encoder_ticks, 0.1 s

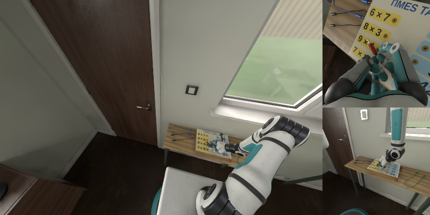R joints 35 65 102 71 43 18, 519 -123 69, 32 56 -77, -37 -67 -64, 13, tips 0 28 100, 23 -8 147, 7 4 143, -7 4 143, -23 -8 147. Torso joints 871. Base. Camera 19 204 1017, 65 17 -74, 25 -97 0
2444,2793,3213,2859,2532,2248,13,0,28,100,23,-8,147,7,4,143,-7,4,143,-23,-8,147,871,0,0,2048

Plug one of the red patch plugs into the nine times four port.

2445,2807,3203,2861,2531,2246,0,0,28,100,24,-8,147,-1,3,140,1,3,139,-24,-8,147,871,0,0,2048
